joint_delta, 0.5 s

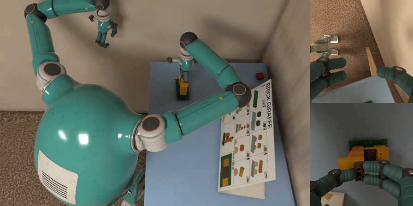R joints 111 66 -72 110 99 -91 36, 476 -157 144, -2 0 -100, 85 53 -2, 9, tips 0 -16 129, 12 10 131, -12 10 131. L joints 101 80 -54 117 -76 101 67, 441 238 201, -1 0 -100, 100 6 -1, 45, tips 0 32 129, 12 -30 130, -12 -30 130. Torso joints 388. Base. Camera -273 -475 1253, 43 28 -86, 52 -85 -2

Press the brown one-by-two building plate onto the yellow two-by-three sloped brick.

R494499498501494505500501t500498500i500501500m500501500 L500500500499500500500501t500501500i500500500m500500500 B500500500
